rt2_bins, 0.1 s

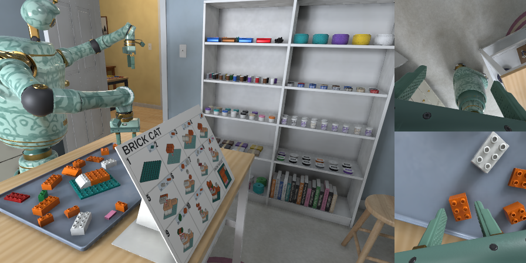R 477 -313 50, 0 0 -100, -100 5 0, 48. L 479 353 323, -1 0 -100, 23 -97 0, 110. Base. Camera 568 -1284 462, 20 92 -34, 98 -20 2

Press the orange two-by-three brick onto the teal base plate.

0 129 129 128 128 128 128 143 128 128 128 128 128 128 0 128 128 128
